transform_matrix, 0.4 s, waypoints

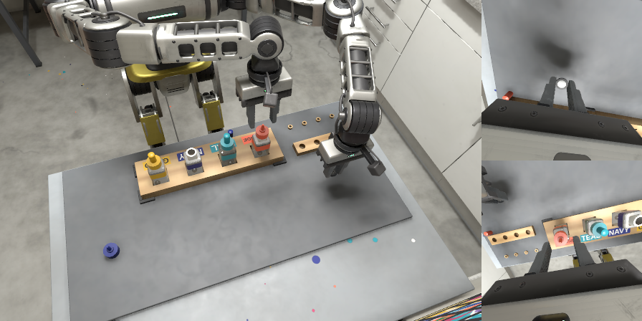R 431 158 169, 12 0 -99, 1 -100 0, 43. L 558 310 63, 0 0 -100, 1 -100 0, 23. Base. Camera 869 -47 763, -50 18 -85, 31 95 2
right matrix: 0.993 0.011 0.117 0.431 0.011 -1.000 0.005 0.158 0.117 -0.003 -0.993 0.169; gripper: 0.043
left matrix: 1.000 0.014 0.000 0.558 0.014 -1.000 0.000 0.310 0.000 0.000 -1.000 0.063; gripper: 0.023
base: 0.000 0.000 0.000

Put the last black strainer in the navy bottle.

right matrix: 0.996 0.012 0.092 0.465 0.012 -1.000 0.000 0.064 0.092 0.001 -0.996 0.196; gripper: 0.052
left matrix: 1.000 0.014 -0.002 0.519 0.014 -1.000 0.000 0.210 -0.002 0.000 -1.000 0.113; gripper: 0.019
